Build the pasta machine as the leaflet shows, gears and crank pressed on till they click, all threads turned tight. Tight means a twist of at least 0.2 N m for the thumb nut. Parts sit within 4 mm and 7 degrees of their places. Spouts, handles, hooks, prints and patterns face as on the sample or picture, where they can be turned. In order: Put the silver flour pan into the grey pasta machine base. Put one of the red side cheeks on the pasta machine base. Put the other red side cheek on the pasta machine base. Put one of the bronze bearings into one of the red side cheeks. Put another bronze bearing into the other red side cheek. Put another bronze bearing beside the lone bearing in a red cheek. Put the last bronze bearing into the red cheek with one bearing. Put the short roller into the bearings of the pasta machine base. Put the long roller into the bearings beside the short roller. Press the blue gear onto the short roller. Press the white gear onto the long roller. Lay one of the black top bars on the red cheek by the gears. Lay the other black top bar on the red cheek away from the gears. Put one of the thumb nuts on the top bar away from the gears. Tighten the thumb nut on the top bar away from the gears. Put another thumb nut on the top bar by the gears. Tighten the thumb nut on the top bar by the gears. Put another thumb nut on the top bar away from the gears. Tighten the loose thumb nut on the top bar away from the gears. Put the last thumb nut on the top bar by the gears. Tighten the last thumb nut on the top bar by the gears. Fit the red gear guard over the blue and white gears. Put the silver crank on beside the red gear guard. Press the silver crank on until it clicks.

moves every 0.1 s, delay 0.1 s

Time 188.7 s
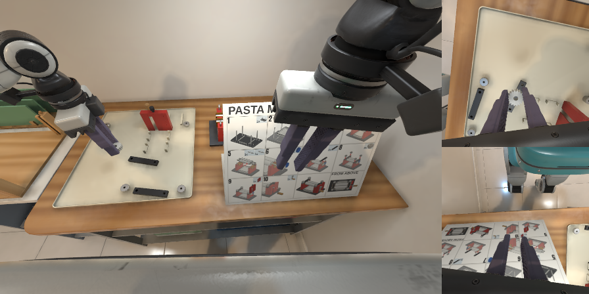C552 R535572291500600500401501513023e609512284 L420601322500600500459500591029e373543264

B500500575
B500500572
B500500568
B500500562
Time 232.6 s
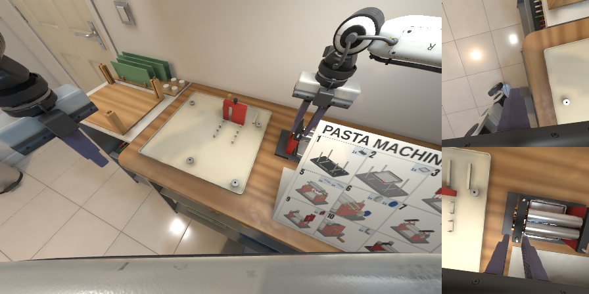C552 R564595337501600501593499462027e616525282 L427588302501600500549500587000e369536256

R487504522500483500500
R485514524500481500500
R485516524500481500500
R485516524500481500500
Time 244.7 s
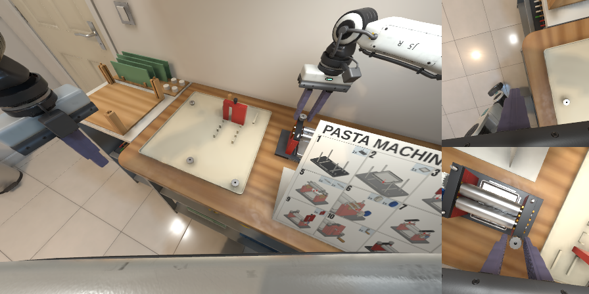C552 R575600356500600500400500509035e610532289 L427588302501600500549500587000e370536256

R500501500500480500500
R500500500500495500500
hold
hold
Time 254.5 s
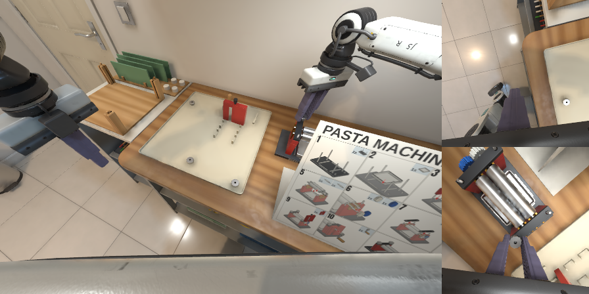C552 R575600356500600500402500478025e610532290 L427588302501600500549500587000e370536256

R500500500500554500500
R500500500500554500500
R500500500500554500500e500496499
R499500500500555500500
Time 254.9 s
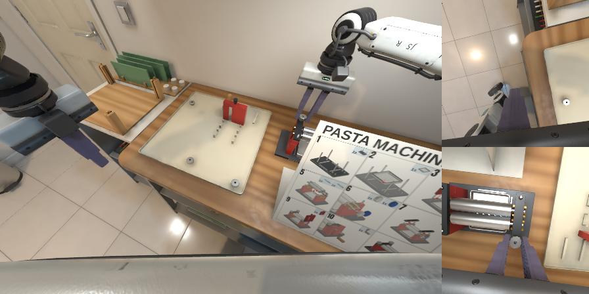C552 R575600356500600500410500544025e610532290 L427588302501600500549500587000e370536256

R499500500500555500500
R499500500500554501500
R499500500500554501500
R499500500500555500500
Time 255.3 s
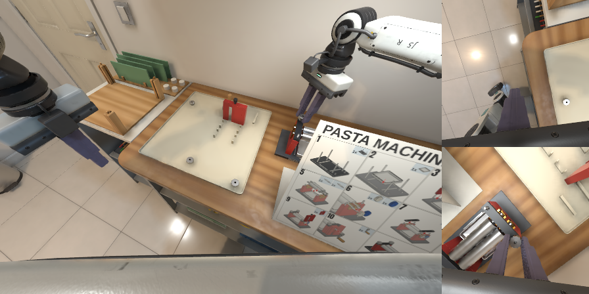C552 R575600356500600500482500598025e610531290 L427588302501600500549500587000e370536256

R499500500500555500500e499495500
R499500500500554501500
R499500500500554501500
R499500501500554500500
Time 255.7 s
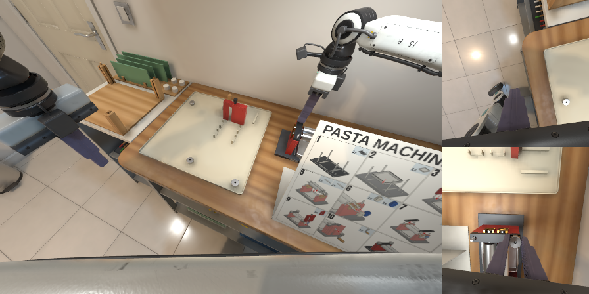C552 R575600356500600500560500580025e610530289 L427588302501600500549500587000e370536256

R499500501500554500500
R499499501500555501500
R500499501500555500500e500494498
R500499501501555500500
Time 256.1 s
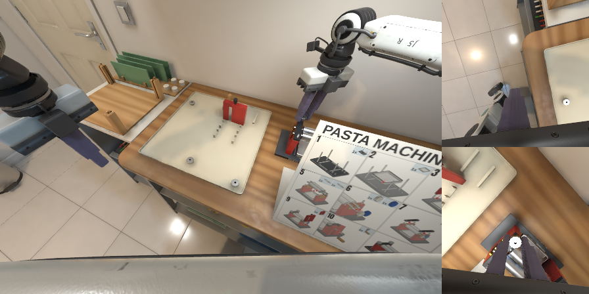C552 R575600356500600499599500510025e609530290 L427588302501600500549500587000e370536256

R500499501501554500500
R500499501500554500500
R500499501500555500500
R500499501500555500500
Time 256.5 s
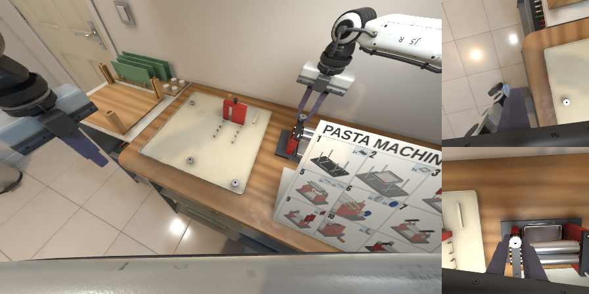C552 R575600356500600500575499434025e609528289 L427588302501600500549500587000e370536256

R500499501500554500500
R500499501500554500500
R500499500500555500500e499495500
R500499500500555500500
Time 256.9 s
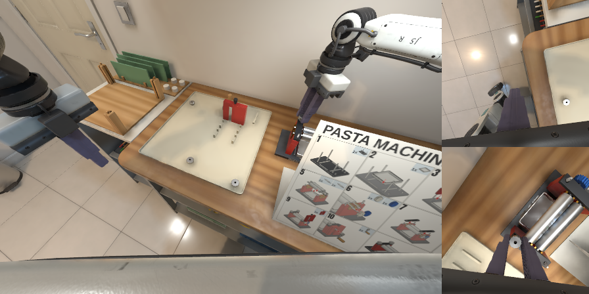C552 R574600356500600500502500400025e609527289 L427588302501600500549500587000e370536256

R500499500500554500500
R500499500500542500500
R500499500500520500500
R500499500500505500500
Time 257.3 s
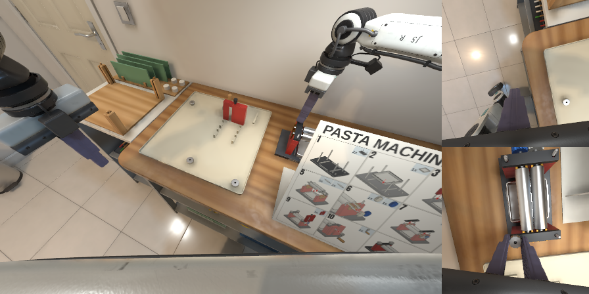C552 R575601356500600500433500426025e609526289 L427588302501600500549500587000e370536256

hold
hold
R500499500500500500510
hold
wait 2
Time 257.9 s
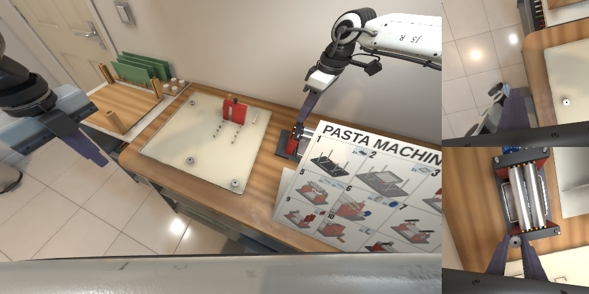C552 R575601356500600500429500429025e609526289 L427588302501600500549500587000e370536256

hold
hold
R500501500500487500500
R500500500500465500500
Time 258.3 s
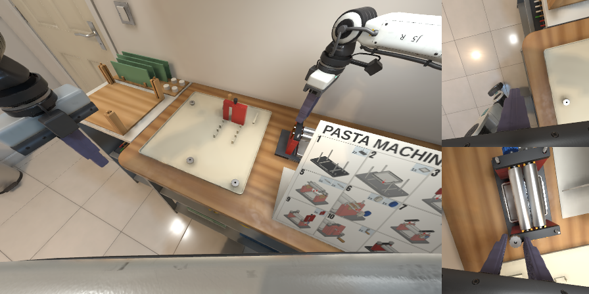C552 R575600356500600500429500429035e609526289 L427588302501600500549500587000e370536256

R500500499500451500500
R501500499500447500500e501500499
R501500500500446500500
R500500501501445500500
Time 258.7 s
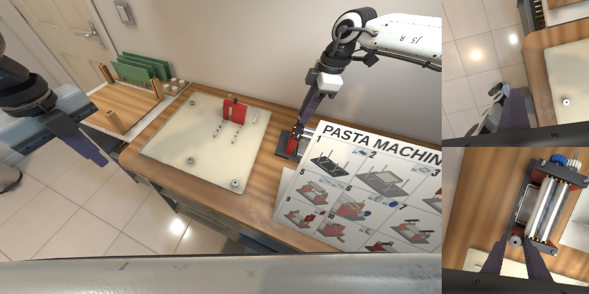C552 R575600356500600500487500401035e609527289 L427588302501600500549500587000e370536256

R499500500501445500500
R500500500500446500500
R500500500500446500500
R500500500500446500500
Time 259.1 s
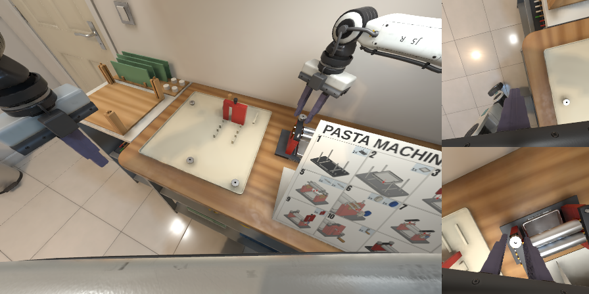C552 R575600356500600500556500417035e609528289 L427588302501600500549500587000e370536256

R501500500500446499500e500498499
R500501500501446500500
R499500500500445500500
R501500500500445500500
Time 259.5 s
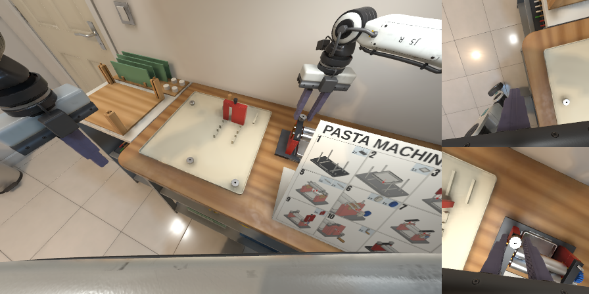C552 R575600356500600500599500485035e609528289 L427588302501600500549500587000e370536256

R500500500500446500500
R500500500500446500500
R500500500500446500500
R500500500500446500500
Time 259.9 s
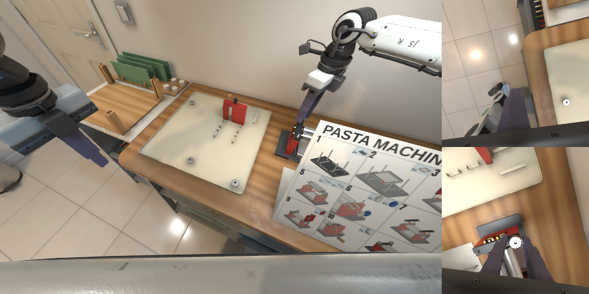C552 R575600356500600500571500570035e610530289 L427588302501600500549500587000e370536256

R500500500500445500500e500500500
R500500500500445500500
R500500500500446500500
R500500500500446500500
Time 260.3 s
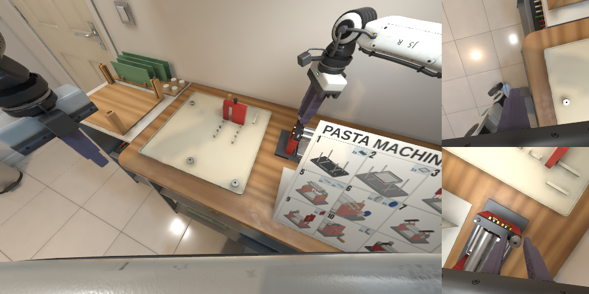C552 R575600356500600500507500600035e610531290 L427588302501600500549500587000e370536256

R500500500500446500500
R500500500500446500500
R500500500500445500500e500497499
R500500500500445500500
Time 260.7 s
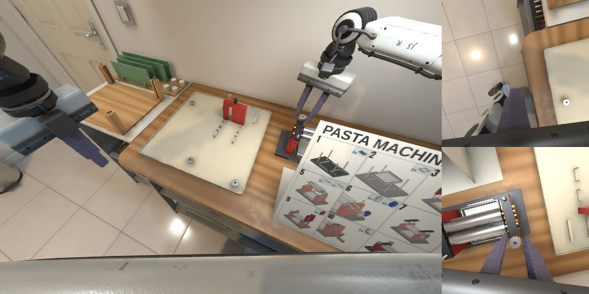C552 R575600356500600500431500573035e610532290 L427588302501600500549500587000e370536256

R500500500500446500500
R500500500500446500500
R500500500501458500500
R500500500500480500500
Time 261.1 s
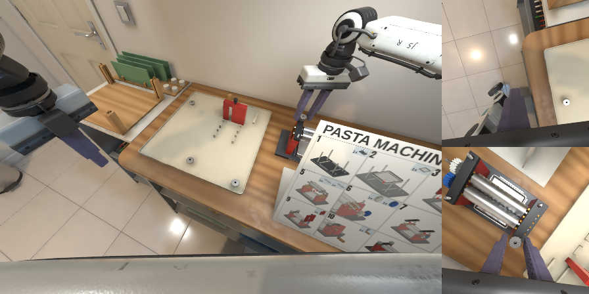C552 R575600356500600500401500488035e610532290 L427588302501600500549500587000e370536256

R500500500500495500500
hold
hold
hold
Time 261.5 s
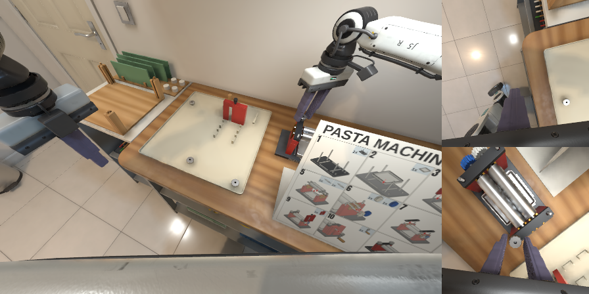C552 R575600356500600500404500471035e610532289 L427588302501600500549500587000e370536256

hold
R500501500
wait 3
R500500500500500500465
hold
hold
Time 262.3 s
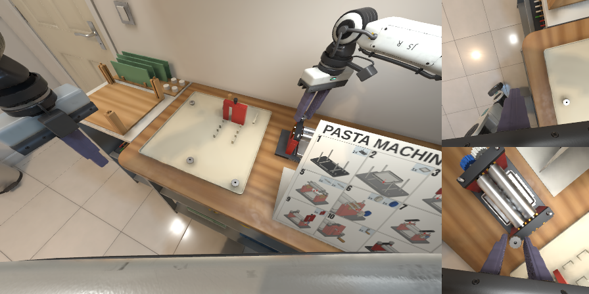C552 R575600356500600500404500471035e610532289 L427588302501600500549500587000e370536256

hold
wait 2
R500500500500512500500
R500500500500534500500
R500500500500548500500
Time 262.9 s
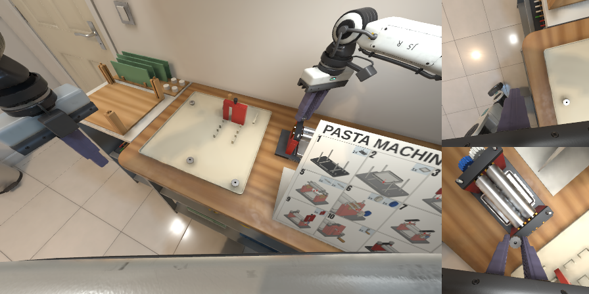C552 R575600356500600500403500478025e610532289 L427588302501600500549500587000e370536256

R500500500500552500500
R500500500500553500500e499497501
R500500500499554500500
R499500500499554500500
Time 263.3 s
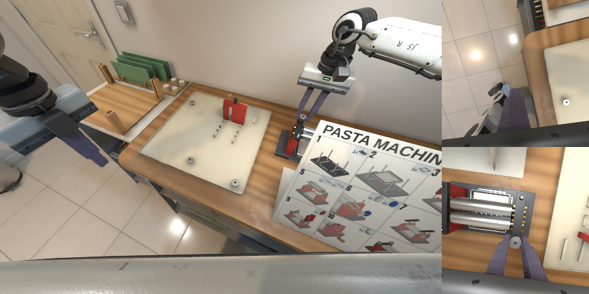C552 R575600356500600500414500551025e610532289 L427588302501600500549500587000e370536256

R499500500500553500500
R499500500500553500500e500496499
R500500500500553500500
R499500500500553500500
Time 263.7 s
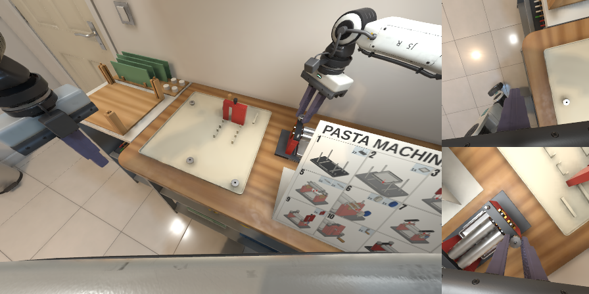C552 R575601356500600500469500595025e610531289 L427588302501600500549500587000e369536256

R499500500500554500500
R499500500500554500500
R499500500500553501500
R499500500500553501500e499496501
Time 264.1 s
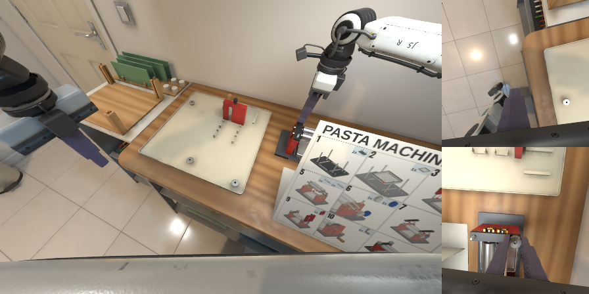C552 R575601356501600500556500583025e610531290 L427588302501600500549500587000e369536256

R499500500500553500500
R499500501500553500500
R500500501500554501500
R500500501500554501500
